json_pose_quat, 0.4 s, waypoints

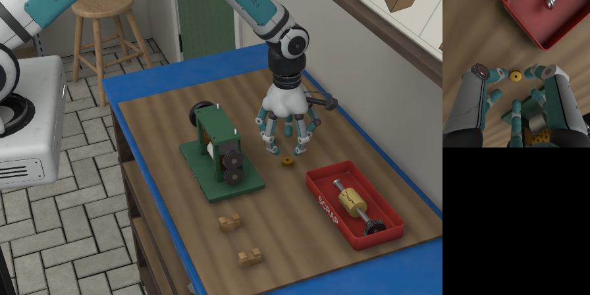R 613 199 76, 0 0 -100, -100 -5 0, 59, tips 0 -37 147, 35 -12 146, 22 30 147, -22 30 147, -36 -11 146. Base. Camera 362 -1067 986, 7 81 -58, 99 -12 -6
{"arm": {"position": [0.613, 0.199, 0.076], "rotation": [0.000, -0.725, 0.689, 0.001], "gripper": 0.059, "thumb": [0.000, -0.037, 0.147], "index": [0.035, -0.012, 0.146], "middle": [0.022, 0.030, 0.147], "ring": [-0.022, 0.030, 0.147], "little": [-0.036, -0.011, 0.146]}, "base": [0.000, 0.000, 0.000]}

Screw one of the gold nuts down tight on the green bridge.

{"arm": {"position": [0.613, 0.199, 0.068], "rotation": [-0.001, -0.726, 0.688, 0.001], "ring": [-0.022, 0.031, 0.147], "little": [-0.036, -0.011, 0.147]}}
